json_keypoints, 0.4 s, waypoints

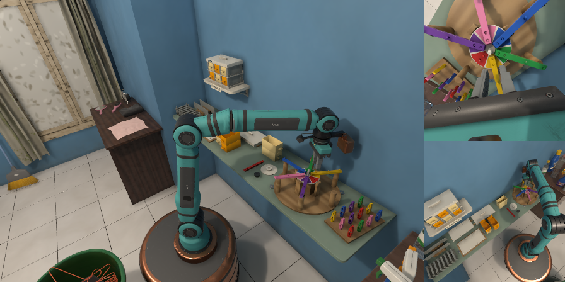R 685 99 1007, -1 0 -100, -23 97 0, 23. Base. Camera 455 -783 1718, -22 81 -55, 98 19 -11
{"arm": {"points": [686.0, 99.1, 1126.8, 690.1, 77.9, 1006.8, 680.2, 120.1, 1006.8]}, "base": [0.0, 0.0, 0.000]}

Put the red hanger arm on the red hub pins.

{"arm": {"points": [570.2, 117.5, 1146.8, 577.4, 97.0, 1026.8, 561.7, 137.4, 1026.8]}, "base": [0.1, -0.1, 0.000]}
